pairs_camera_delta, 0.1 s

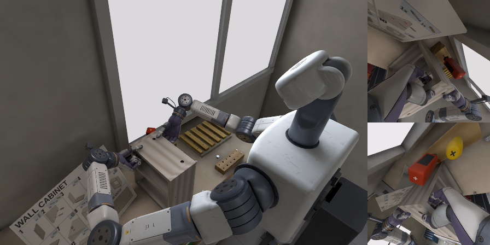R -113 73 1128, -51 47 -73, -10 80 59, 17, tips 15 31 125, 24 63 125, 5 63 126, -13 62 122, -27 60 109. L -185 117 1071, 72 -47 52, 0 -75 -67, 10, tips 16 -34 124, 24 -59 125, 7 -59 125, -10 -43 56, -22 -42 51. Base. Camera 1031, 4 -77 -64

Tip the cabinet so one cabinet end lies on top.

R: position x=+5 y=-4 z=+6 rotation rx=+0.0 ry=+0.1 rz=-0.1 grip=+31 thumb thumb_x=+0 thumb_y=-16 thumb_z=-1 index index_x=-2 index_y=+15 index_z=-1 middle middle_x=-1 middle_y=+15 middle_z=-1 ring ring_x=+0 ring_y=+13 ring_z=+0 little little_x=-1 little_y=+17 little_z=+0 | L: position x=+1 y=+6 z=+4 rotation rx=-0.4 ry=+0.2 rz=+0.1 grip=-10 thumb thumb_x=+4 thumb_y=-33 thumb_z=-16 index index_x=-3 index_y=+16 index_z=-7 middle middle_x=-2 middle_y=+17 middle_z=-9 ring ring_x=+0 ring_y=+1 ring_z=+1 little little_x=+0 little_y=+0 little_z=+0 | base forward=+0 left=+0 turn_left=+0.0
